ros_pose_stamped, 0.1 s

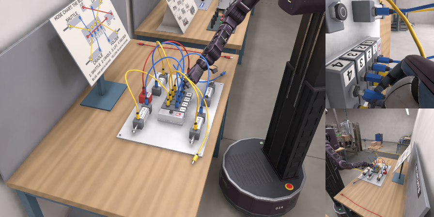R 551 6 957, 70 -22 -68, 34 94 5, 2, tips 12 30 104, 13 51 105, 5 38 53, -9 36 46, -18 35 43. Base. Camera 903 1187 1839, -16 -75 -64, -98 21 -1
pose: {position: {x: 0.5509, y: 0.0059, z: 0.9574}, orientation: {x: 0.171, y: 0.901, z: -0.045, w: 0.396}}
gripper: {position: 0.0018}
thumb: {thumb_x: 0.0116, thumb_y: 0.0301, thumb_z: 0.1041}
index: {index_x: 0.0131, index_y: 0.0513, index_z: 0.1045}
middle: {middle_x: 0.0055, middle_y: 0.0377, middle_z: 0.0527}
ring: {ring_x: -0.0086, ring_y: 0.0362, ring_z: 0.0465}
little: {little_x: -0.0183, little_y: 0.0348, little_z: 0.0427}
base: {forward: 0.0000, left: 0.0000, turn_left: 0.000}

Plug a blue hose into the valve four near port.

pose: {position: {x: 0.5489, y: 0.0070, z: 0.9568}, orientation: {x: 0.170, y: 0.901, z: -0.045, w: 0.396}}
gripper: {position: 0.0000}
thumb: {thumb_x: 0.0157, thumb_y: 0.0471, thumb_z: 0.0971}
index: {index_x: 0.0161, index_y: 0.0343, index_z: 0.0975}
middle: {middle_x: 0.0055, middle_y: 0.0378, middle_z: 0.0529}
ring: {ring_x: -0.0087, ring_y: 0.0364, ring_z: 0.0461}
little: {little_x: -0.0180, little_y: 0.0348, little_z: 0.0428}
base: {forward: 0.0000, left: 0.0001, turn_left: 0.000}
